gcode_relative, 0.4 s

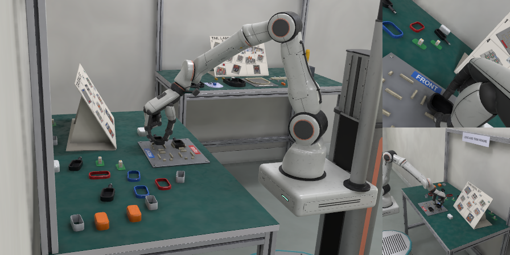R 522 -331 849, 0 -1 -100, 100 -1 0, 20, tips 22 37 176, 22 92 178, 9 64 89, -14 61 79, -31 60 72. Base. Camera 965 1349 1459, -31 -90 -31, -95 31 4

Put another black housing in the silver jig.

G91 G1 X0.3 Y1.5 Z-3.4 A-1.2 B-0.2 C0.0 S4.9
